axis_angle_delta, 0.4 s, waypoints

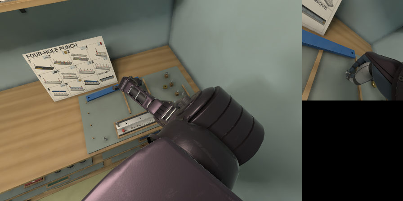R 487 -347 62, -9 -6 -99, 54 -84 1, 2, tips 13 29 104, 13 49 104, 5 38 53, -8 35 47, -18 35 43. Base. Head -48 60. Camera 95 -52 761, 33 -37 -87, -75 -67 0

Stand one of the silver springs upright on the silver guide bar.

position: 2.6 0.7 0.3; rotation: -0.35 0.36 0.86 26.2; gripper: 0.0; thumb: 0.1 1.0 -0.3; index: 0.1 -1.0 -0.4; middle: 0.0 0.0 0.0; ring: 0.0 -0.1 0.0; little: 0.1 -0.1 0.1
head: 0.1 -0.1
